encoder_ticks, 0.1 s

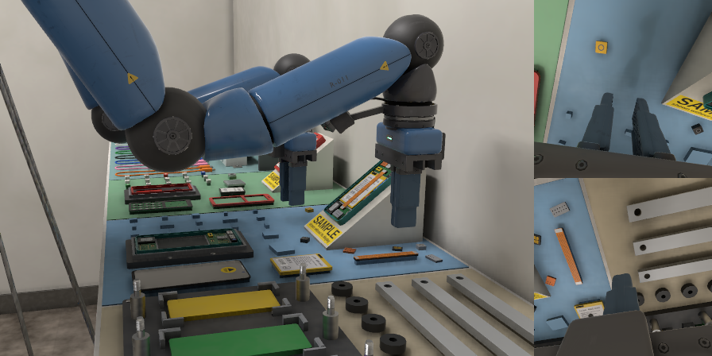R joints -2 25 89 0 -114 2, 569 -199 89, 0 0 -100, 0 -100 0, 0. L joints -11 14 95 0 -110 -158, 507 131 39, -1 -1 -100, 19 -98 0, 25. Torso joints 699. Base. Camera 224 -891 314, 22 95 -22, 97 -23 0
2026,2327,3062,2047,754,2070,0,1922,2210,3131,2053,799,253,25,699,0,0,2048

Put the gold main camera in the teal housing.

2026,2327,3063,2047,754,2070,0,1968,2247,3075,2049,823,231,25,699,0,0,2048
